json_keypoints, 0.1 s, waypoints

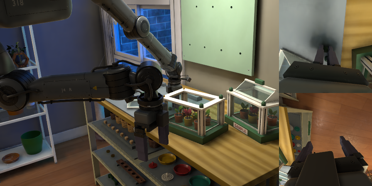R 462 22 219, 0 0 -100, 0 -100 0, 94. L 105 751 27, 0 0 -100, 79 -62 0, 17. Base. Camera 910 -600 643, -58 75 -32, 80 59 -7
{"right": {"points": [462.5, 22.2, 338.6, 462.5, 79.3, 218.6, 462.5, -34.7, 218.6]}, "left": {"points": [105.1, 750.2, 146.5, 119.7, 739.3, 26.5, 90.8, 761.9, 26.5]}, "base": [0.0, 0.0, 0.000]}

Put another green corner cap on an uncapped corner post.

{"right": {"points": [462.6, 22.0, 339.5, 462.6, 79.0, 219.5, 462.6, -35.0, 219.5]}, "left": {"points": [106.0, 749.1, 180.8, 113.3, 743.0, 60.8, 97.6, 755.5, 60.9]}, "base": [-0.2, 0.1, 0.000]}
